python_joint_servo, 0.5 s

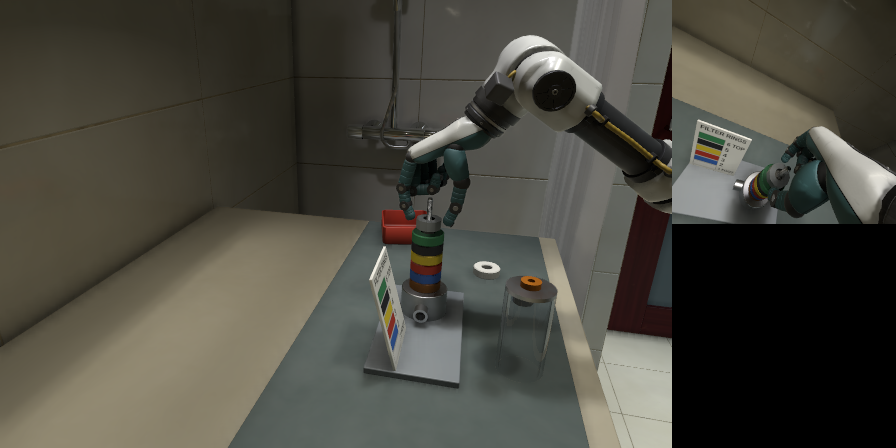R joints 31 6 93 -5 -88 28, 577 -293 173, 6 12 -99, 88 -47 0, 24, tips 15 19 125, 15 74 125, 7 44 69, -10 41 60, -22 39 55. Torso joints 448. Base. Camera 718 346 410, -2 -93 -37, -100 2 -1
arm.servo_j([0.534, 0.104, 1.630, -0.088, -1.535, 0.483])
arm.gripper.move(0.024)
arm.move_thumb(0.015, 0.019, 0.125)
arm.move_index(0.015, 0.074, 0.125)
arm.move_middle(0.007, 0.044, 0.069)
arm.move_ring(-0.010, 0.041, 0.060)
arm.move_little(-0.022, 0.039, 0.055)
torso.move(0.448)
base.move(0.000, 0.000, 0.000)

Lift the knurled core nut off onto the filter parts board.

arm.servo_j([0.742, -0.093, 1.159, -0.740, -1.776, 1.490])
arm.gripper.move(0.025)
arm.move_index(0.015, 0.075, 0.125)
arm.move_middle(0.007, 0.044, 0.074)
arm.move_ring(-0.010, 0.040, 0.066)
arm.move_little(-0.021, 0.039, 0.059)
